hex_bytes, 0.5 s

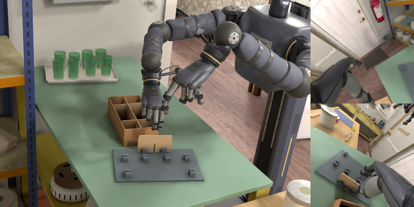R 78 856 1476, -1 100 -8, 17 -8 -98, 18, tips 15 30 124, 24 63 125, 6 64 126, -10 40 66, -21 39 59. L 134 618 1188, 0 100 0, 86 0 51, 96, tips 15 12 123, 23 -106 124, 6 -106 125, -10 -40 67, -22 -39 60. Base. Camera 1771, 4 46 89, 100 -9 0

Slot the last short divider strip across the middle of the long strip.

82E8468B580681E82BCFF800800800800800800800800800800800800800800800800800800800800800000800800800800800800800800800800800800800800800800800800
